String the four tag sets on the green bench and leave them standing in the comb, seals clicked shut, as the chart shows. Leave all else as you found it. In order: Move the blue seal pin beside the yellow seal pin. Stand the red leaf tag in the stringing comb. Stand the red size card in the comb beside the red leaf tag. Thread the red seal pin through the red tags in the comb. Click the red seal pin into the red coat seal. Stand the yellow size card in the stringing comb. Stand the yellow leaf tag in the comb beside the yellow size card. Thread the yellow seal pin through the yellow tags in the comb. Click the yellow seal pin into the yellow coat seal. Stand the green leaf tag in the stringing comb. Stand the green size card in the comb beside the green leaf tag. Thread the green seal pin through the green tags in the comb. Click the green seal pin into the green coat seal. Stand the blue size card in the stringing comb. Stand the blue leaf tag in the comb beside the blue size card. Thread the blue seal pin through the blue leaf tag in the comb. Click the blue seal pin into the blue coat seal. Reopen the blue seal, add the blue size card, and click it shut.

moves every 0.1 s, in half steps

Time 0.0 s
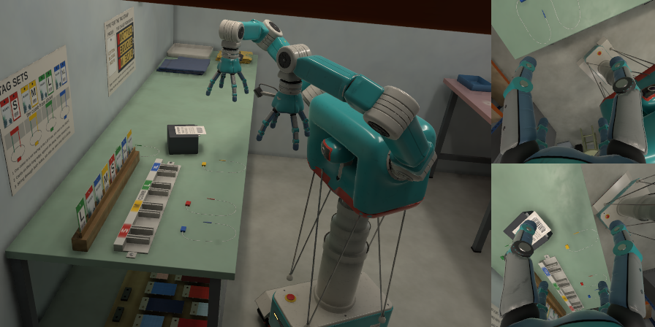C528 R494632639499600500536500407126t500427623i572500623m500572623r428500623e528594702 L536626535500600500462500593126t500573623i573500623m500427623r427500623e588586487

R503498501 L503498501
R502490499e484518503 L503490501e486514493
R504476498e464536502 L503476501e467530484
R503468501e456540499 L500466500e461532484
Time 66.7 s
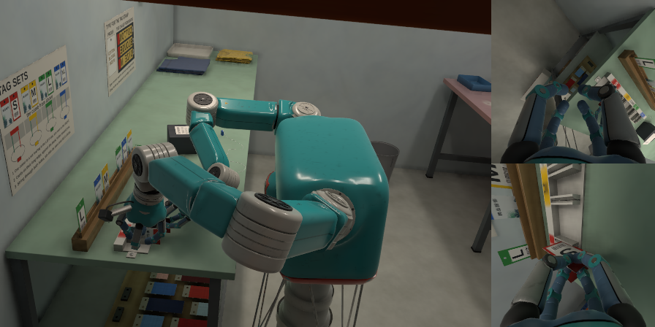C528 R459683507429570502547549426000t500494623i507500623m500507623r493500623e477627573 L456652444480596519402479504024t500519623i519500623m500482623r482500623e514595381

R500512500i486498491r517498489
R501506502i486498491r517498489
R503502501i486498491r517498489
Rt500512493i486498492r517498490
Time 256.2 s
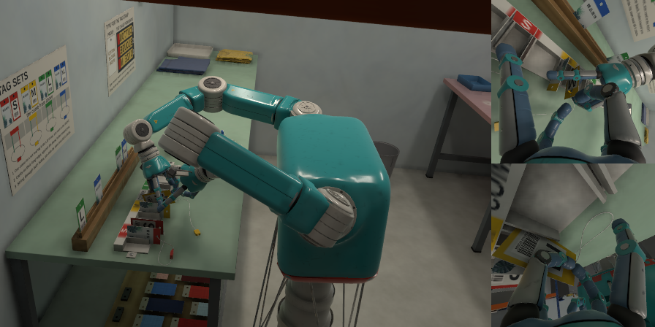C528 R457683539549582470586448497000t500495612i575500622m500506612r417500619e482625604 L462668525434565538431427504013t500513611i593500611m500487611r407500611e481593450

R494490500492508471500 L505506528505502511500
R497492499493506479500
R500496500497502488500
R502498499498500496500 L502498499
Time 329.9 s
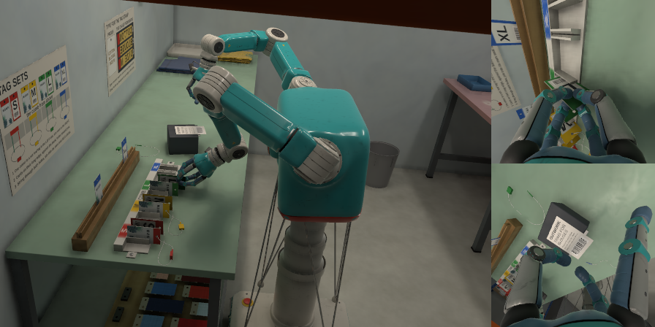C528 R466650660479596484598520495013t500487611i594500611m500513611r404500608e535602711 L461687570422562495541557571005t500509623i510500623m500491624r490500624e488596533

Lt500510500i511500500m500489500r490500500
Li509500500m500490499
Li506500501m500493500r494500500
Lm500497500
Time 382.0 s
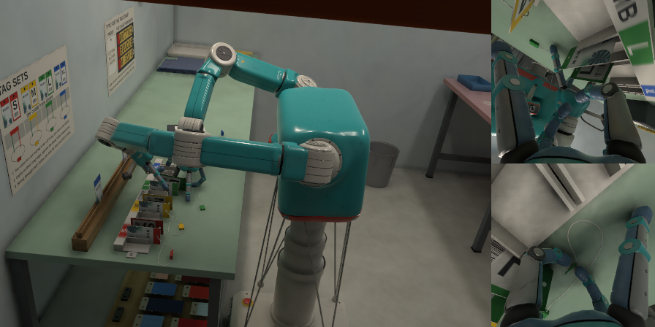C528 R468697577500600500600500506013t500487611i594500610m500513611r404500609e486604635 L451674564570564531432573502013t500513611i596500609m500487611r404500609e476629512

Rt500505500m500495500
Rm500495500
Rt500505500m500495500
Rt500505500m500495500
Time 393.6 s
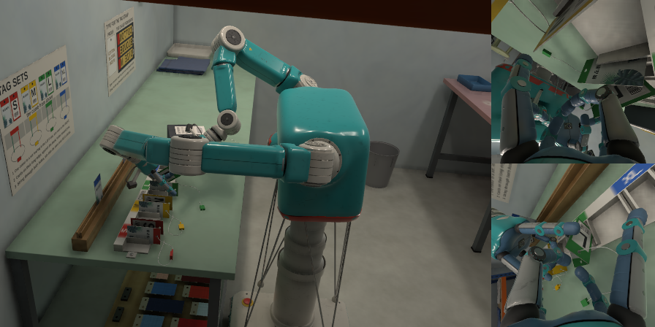C528 R461673566431563465568573497013t500487611i591500613m500513611r409500613e492590638 L456677555571564530432573503000t500505610i577500621m500495611r416500618e476627498

R497460432e519474448 L502496473m500506496
R495476457 L501496487r502500501
R500490485 Lt500495496r504500502
hold
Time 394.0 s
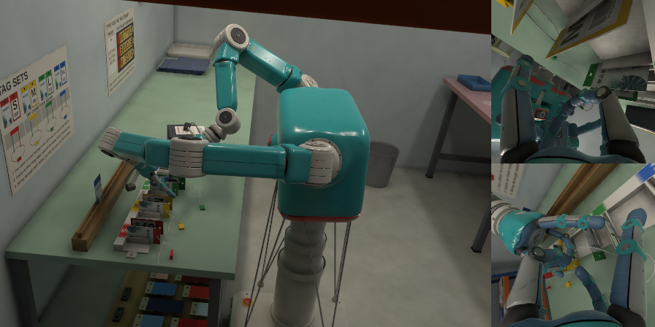C528 R461669558431563465568573497013t500487611i591500613m500513611r409500613e494587631 L456677552571564530432574503000t500505610i576500622m500495611r418500619e476627495

Li499500500r504500502
Lr504500502
Lr504500502
R501498502 Lm500507495
R501498502 L501498502
hold
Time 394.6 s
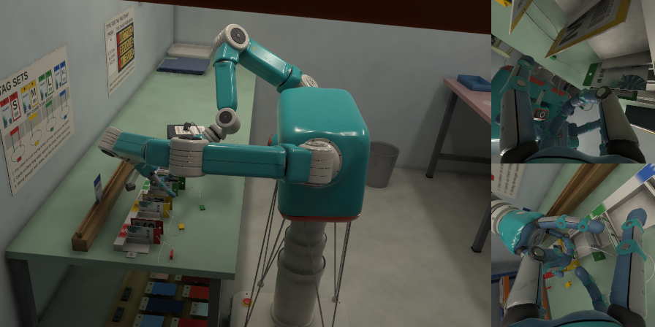C528 R461669559431563465568573497013t500487611i591500613m500513611r409500613e494587631 L456677553571564530432574503000t500505610i575500622m500495611r423500621e476627496

Lr502500501
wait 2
R491508495
R481518491
R480522489
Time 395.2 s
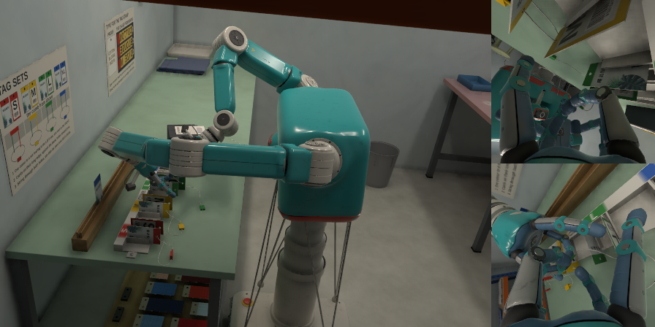C528 R458671558431563465568573497013t500487611i591500613m500513611r409500613e493590630 L456677553571564530432574503000t500505610i575500622m500495611r424500622e476627496

R482518488
R485512491e495512489
R491508495
hold
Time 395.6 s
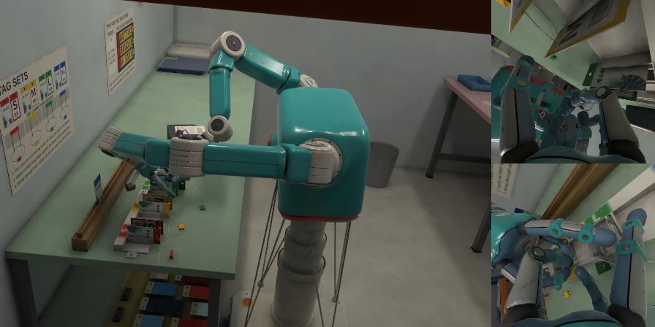C528 R455675556431563465568573497013t500487611i591500613m500513611r409500613e491593628 L456677553571564530432574503000t500505610i575500622m500495611r424500622e476627496

R500498500
R500496500t500504500i505500495m500496500r495500496
Rt500505500m500495500
Rt500505500m500495500
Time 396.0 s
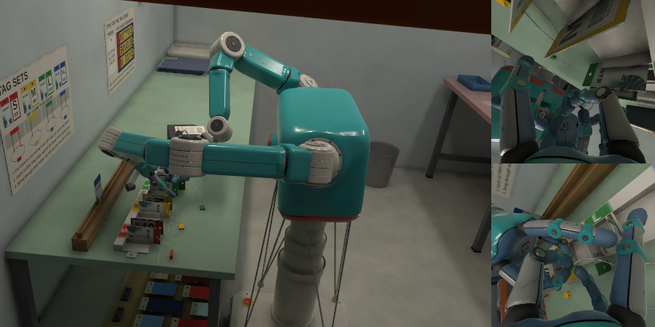C528 R454675556431563465568573497007t500490612i592500612m500511611r406500611e491593628 L456677553571564530432574503000t500505610i575500622m500495611r424500622e476627496

Rt500505500m500495500
Rt500505500m500495500
Rt500501499m500498499
Rt500506496i503500498m500491494r501500501
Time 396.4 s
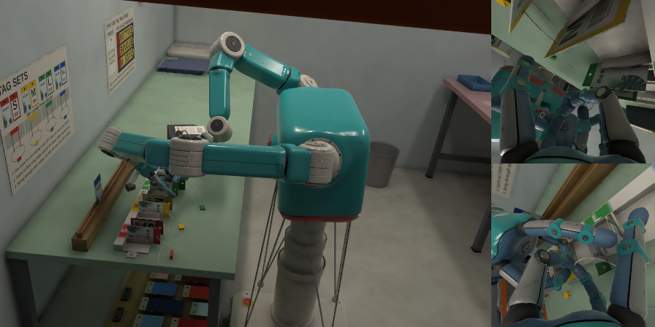C528 R455675556431563465568573497001t500493613i592500612m500508613r404500609e491593628 L456677553571564530432574503000t500505610i575500622m500495611r424500622e476627496

Rt500510492i501500500m500485488r504500503 L503496501
Rt500512490i497500502m500483485r506500505
Rt500511491i494500505m500483486r506500504
R502498499i494500504r505500504
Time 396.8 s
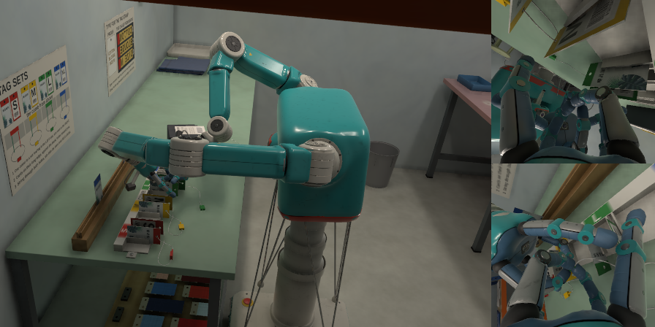C528 R454675556431563465568573497000t500495611i589500615m500506611r409500613e491593628 L456677553571564530432574503000t500505610i575500622m500495611r424500622e476627496

R499500498i497500502m500484487r505500504
R499500498i498500501r506500504
R497500497i496500503
R497502497 Lt500496497i501500500m500504498r499500499
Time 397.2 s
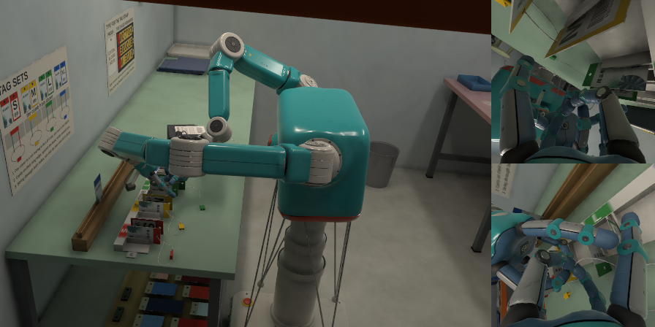C528 R454676555431563465568573497000t500495611i585500617m500506611r416500618e491594628 L456677553571564530432574503000t500505611i575500622m500495611r424500622e476627496

Ri496500502r504500502 Li505500498m500503499r496500498
Ri501500500r505500503 Li506500497r494500497
Li506500497r494500497
Ri499500501r504500502 Li505500497r495500497
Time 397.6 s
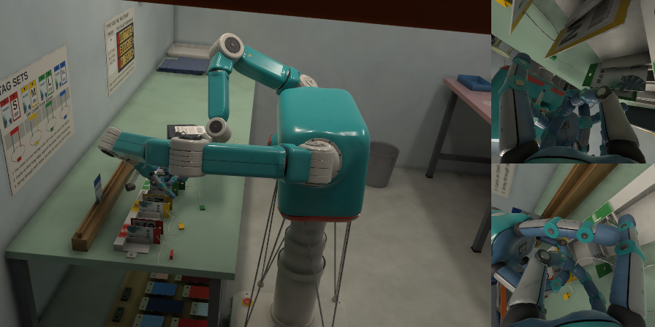C528 R454676555431563465568573497000t500495611i582500619m500506610r420500620e491594628 L456677552571564530432574503000t500506611i579500620m500495611r421500620e476627496

hold
Ri498500501
Rt500510492i502500499m500485489r501500500 Lt500497497m500502499
Rt500509493m500487490r502500500 Lt500499499m500501500r501500500
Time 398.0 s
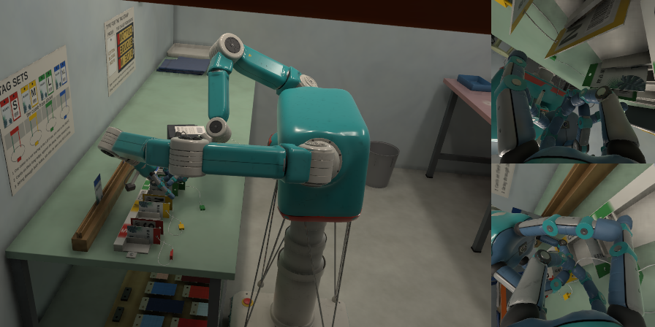C528 R454676555431563465568573497000t500495611i581500620m500506610r423500621e491594628 L456677552571564530432574503000t500506611i583500618m500495611r417500618e476627496

Rt500508494m500488492 Lt500501500i499500501m500499500r501500501
Rm500489492 Lt500502500m500497500
Rt500507495m500489493 Lt500504500m500496500
Lt500505500m500495500
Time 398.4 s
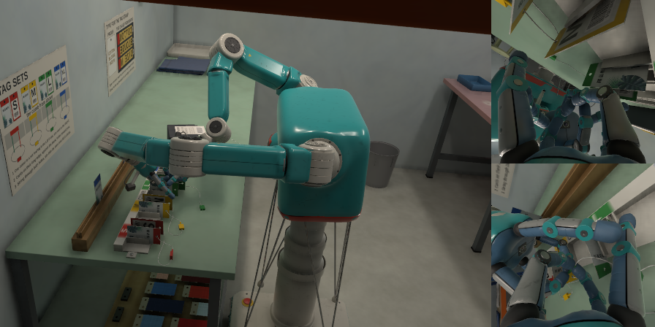C528 R454676555431563465568573497000t500494611i584500618m500506611r425500621e491594628 L456677553571564530432574503000t500507610i583500618m500494611r417500618e476627496

Rm500490493 Lt500507500i506500496m500494500r494500496
Lt500507501i510500493r490500493
Rm500490493 Li510500493r490500493
Lt500504502i508500494r491500493
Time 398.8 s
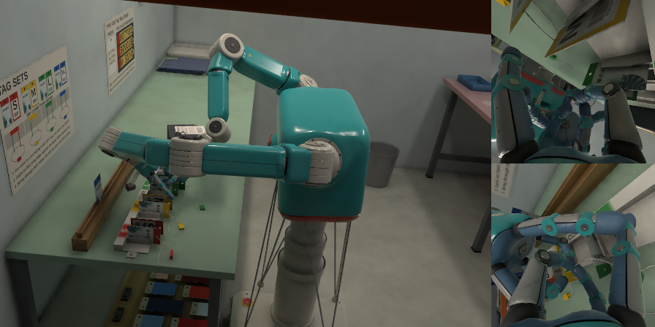C528 R454676555431563465568573497000t500494611i584500618m500506611r425500621e491594628 L456677553571564530432574503013t500515611i590500613m500488611r410500613e476627496

Rt500506495 Lt500499500i505500496
L497494493t500497500i504500497
L492490486r498500498
L491486484
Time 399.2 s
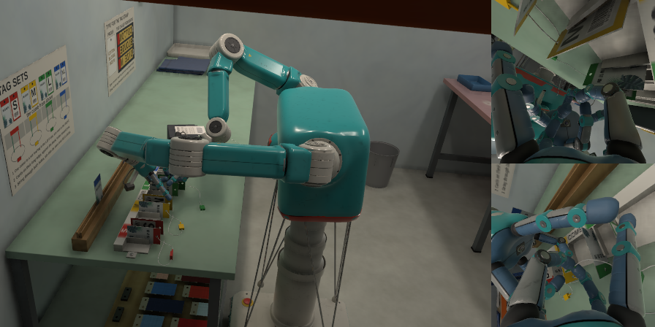C528 R454676555431563465568573497000t500494611i584500618m500506611r425500621e491594628 L455676551571564530432574503012t500513611i596500609m500488611r405500609e476627495

L491484484499500503500t500504500m500495500
R506494504502500495500 L494476481500500515500t500506500m500494500
R512494508506504489500 L500464474499500529500
R521496513513508479500 L505452461497500540500
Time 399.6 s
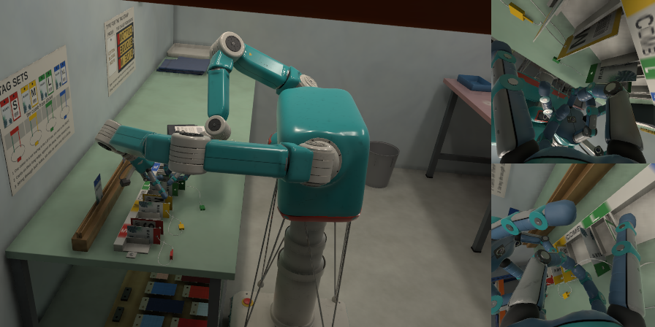C528 R454676556433566466571571497000t500494611i584500618m500506611r425500621e492592628 L453672548566569530427568503020t500517611i596500609m500484611r404500608e478621489

R527502519517508469500e524464485 L509448450497500549500
R530512524521510463500e520472485 L515452444494502552500m500499500
R531522526522512460500 L521458441492502553500
R525528522522514460500 L522462439492502553500e568438419
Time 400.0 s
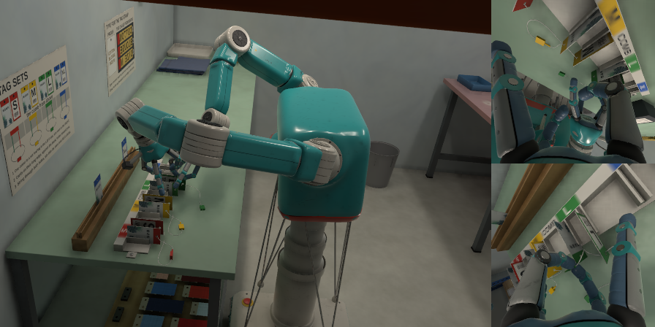C528 R461679561452586483587549500000t500494611i584500618m500506611r425500621e495587625 L455662535531591526405532501024t500519611i596500609m500482611r404500608e488604469

R520532516522512460500 L522462439491504551500e573448426
R507534512519510464500 L522462439493504551500e578462428
R494536511517510469500 L523466441493504551500
R488526507514508477500 L519472453494504542500
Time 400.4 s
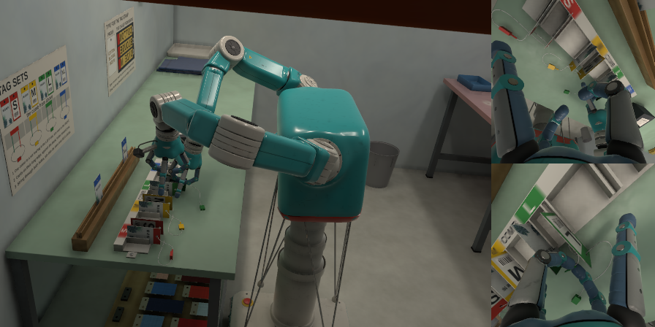C528 R462688565476597500597524498000t500494611i584500618m500506611r425500621e490597624 L459654521493598520400493503024t500519611i596500609m500481611r404500608e506595453

R489516505508506483500 L515478468495502530500
R493506503 L508488483
L503494497499500503500
hold
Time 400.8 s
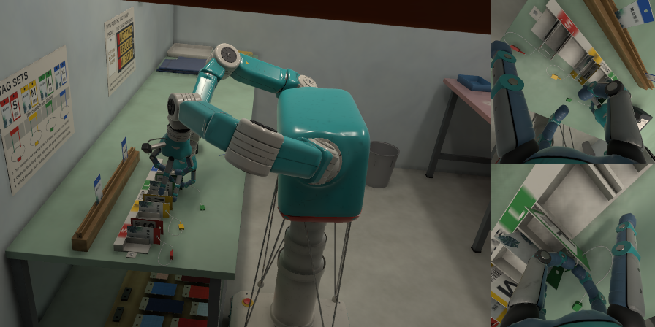C528 R461690565483598504598517496000t500494611i584500618m500506611r425500621e489602623 L460652517480596518402479504024t500519611i596500609m500481611r404500608e512595448

hold
hold
L502498499
hold
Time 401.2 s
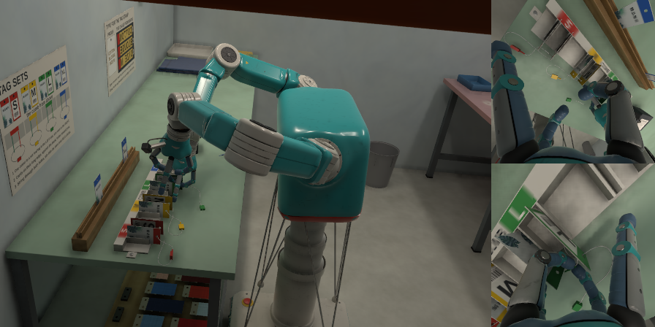C528 R461690565483598504598517496000t500494611i584500618m500506611r425500621e489602623 L460652517481596518402479504024t500519611i596500609m500481611r404500608e512595448

hold
hold
hold
hold
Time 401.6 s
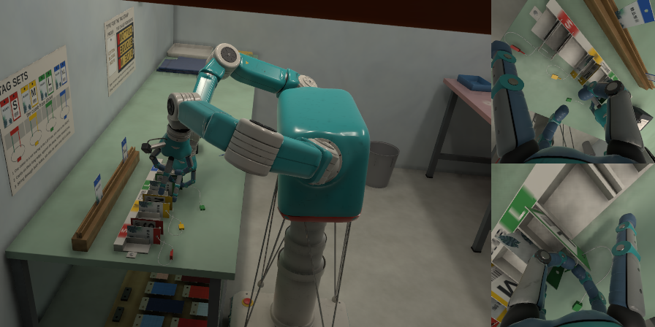C528 R461690565483598504598517496000t500494611i584500618m500506611r425500621e489602623 L460652517481596518402480504024t500519611i596500609m500481611r404500608e512595448

hold
hold
hold
hold
R498486501
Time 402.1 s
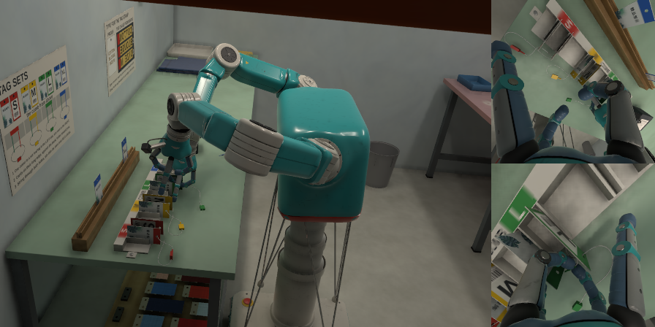C528 R461690565483598504598517496000t500494611i584500618m500506611r425500621e489602623 L460652517481596518402480504024t500519611i596500609m500481611r404500608e512595448

R496474500
R488464498
R481462497
R473474492
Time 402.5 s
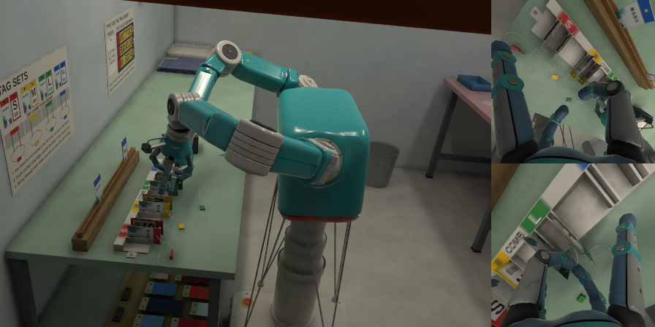C528 R457683565483598504598517496000t500494611i584500618m500506611r425500621e489600624 L460652517481596518402480504024t500519611i596500609m500481611r404500608e512595448

R467490490
R475500491
R487504495
R497506497
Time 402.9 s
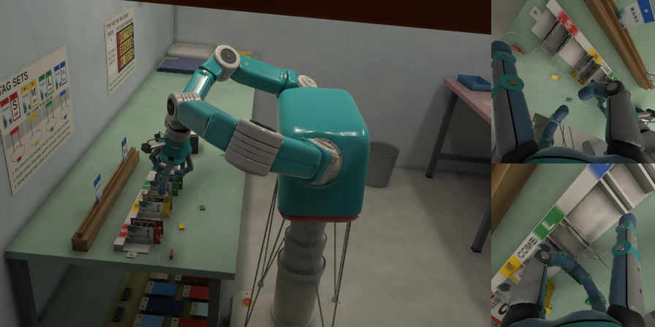C528 R452683563483598504598517496000t500494611i584500618m500506611r425500621e488603622 L460652517481596518402480504024t500519611i596500609m500481611r404500608e512595448

R500506500
R500504500
R502502499
hold
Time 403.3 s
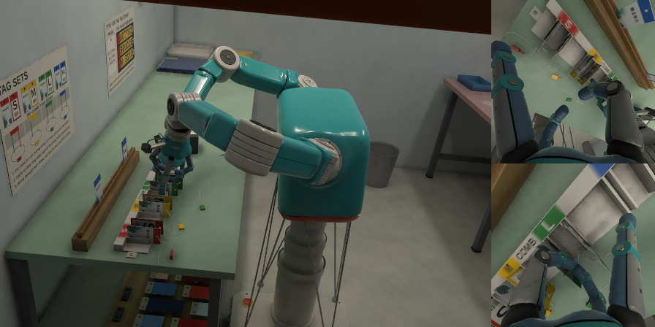C528 R452685563483598504598517496000t500494611i584500618m500506611r425500621e488604622 L460652517481596518402480504024t500519611i596500609m500481611r404500608e512595448

hold
R503496503
R509494507
R518494507
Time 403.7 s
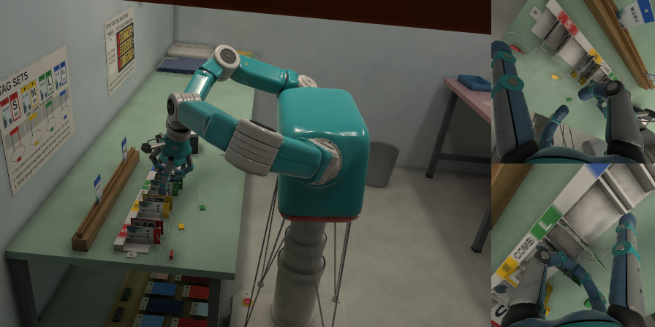C528 R453684564483598504598517496000t500494611i584500618m500506611r425500621e488603622 L460652517481596518402480504024t500519611i596500609m500481611r404500608e512595448

R525498509
R532502508
R533508506
R525516502
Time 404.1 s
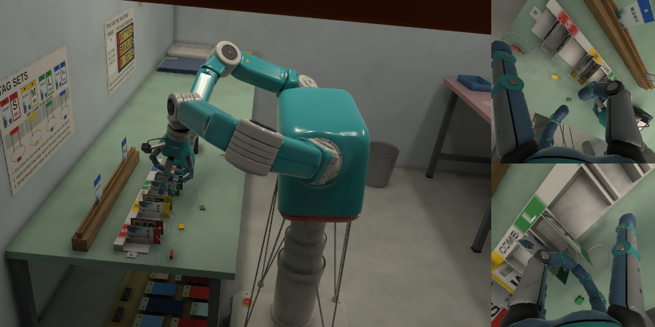C528 R460686565483598504598517496000t500494611i584500618m500506611r425500621e489600624 L460652517481596518402480504024t500519611i596500609m500481611r404500608e512595448

R516522502
R507522501
R503516501501502502500
hold
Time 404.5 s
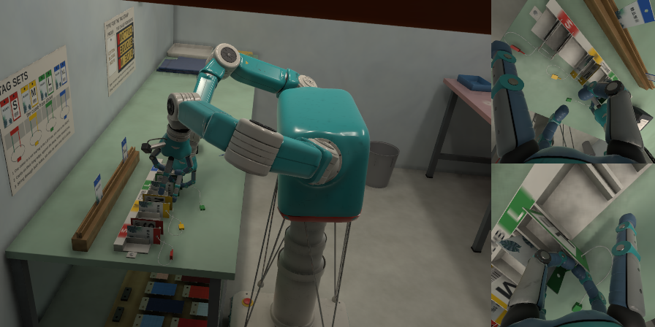C528 R461691566482598504598518495000t500494611i584500618m500506611r425500621e489602623 L460652517481596518402480504024t500519611i596500609m500481611r404500608e512595448

R502500499500500500500
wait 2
R502496499
hold
R502496499
R502496499
hold
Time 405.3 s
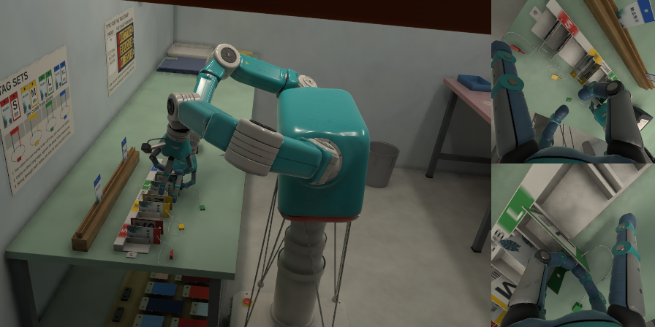C528 R461691565482598504598518495000t500494611i584500618m500506611r425500621e489602623 L460652517481596518402480504024t500519611i596500609m500481611r404500608e512595448

R502496499
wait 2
R502498499496498502500t500509493i501500499m500487490r499500500
R500498500489498500500t500511491m500484487
R498496501485498500500
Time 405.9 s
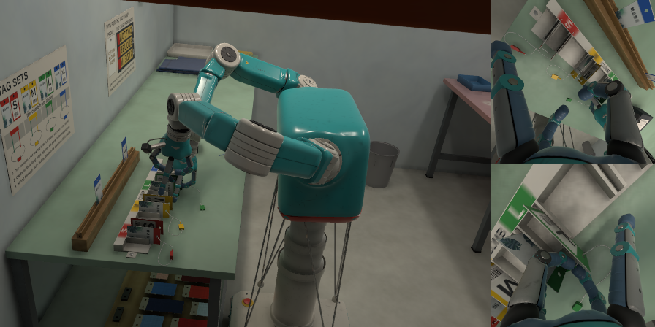C528 R461690565482598502598518496000t500495611i583500619m500506611r424500621e488602625 L460652517481596518402480504024t500519611i596500609m500481611r404500608e512595448

R496496500481496501500
R498496496486498502500r501500501
R500498494494500500500
R502500490
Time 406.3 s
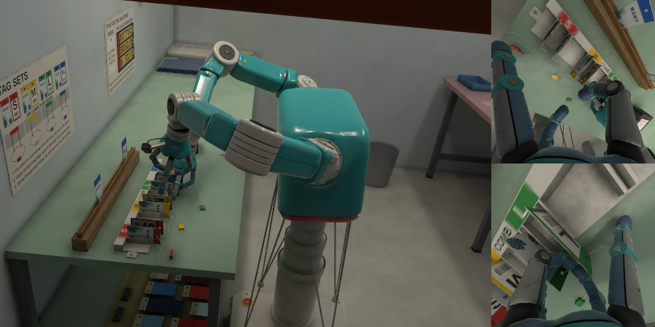C528 R460690564482598491598518495000t500495611i581500620m500506611r424500622e487602629 L460652517481596518402480504024t500519611i596500609m500481611r404500608e512595448

R502500488
R502500488
R501500491
R501498493
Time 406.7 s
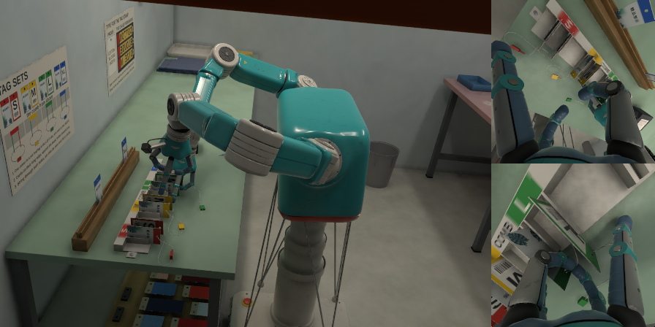C528 R460691562482598491598518495000t500495611i581500620m500506611r425500622e487603627 L460652517481596518402480504024t500519611i596500609m500481611r404500608e512595448

R502498495
R502498495
R501498493
R501498493
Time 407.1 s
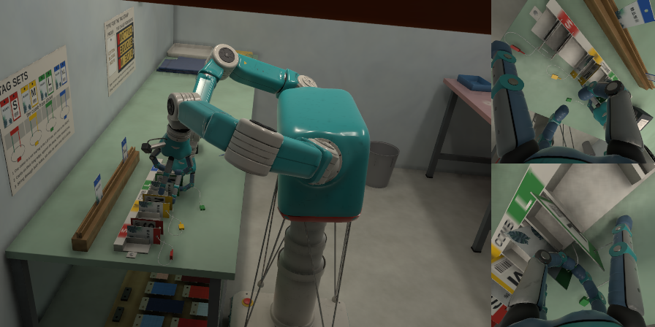C528 R460691561482598491598518495000t500495611i581500620m500506611r425500622e487603626 L460652517481596518402480504024t500519611i596500609m500481611r404500608e512595448

R501498493
R500498496
R501498497
hold
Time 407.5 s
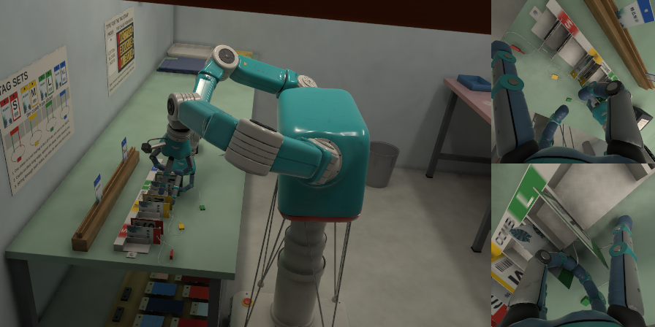C528 R460691560482598491598518495000t500495611i581500620m500506611r425500622e487604625 L460652517481596518402480504024t500519611i596500609m500481611r404500608e512595448

hold
hold
hold
R502492499492500492500 L509506505499520503500
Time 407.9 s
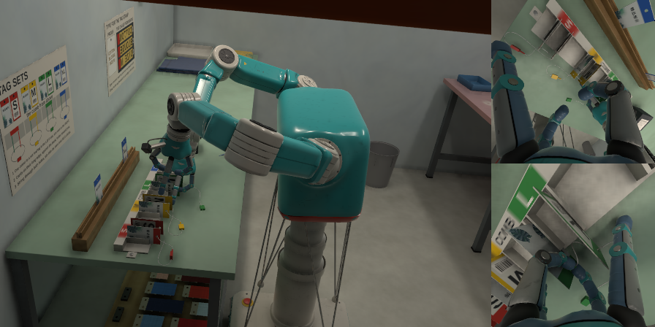C528 R460691560482598490598517495000t500495611i581500620m500506611r425500622e487604625 L461652517481596518402479506024t500519611i596500609m500481611r404500608e512595448

R500488500486500482500t500509493m500486489 L516516513495544504500
R497484499483502475500t500508493m500487490 L522524521493562505500
R497482499482504468500t500508494m500488491 L525528524492574506500
R498480501483504464500t500507494m500489492 L526530526492578506500e481508510
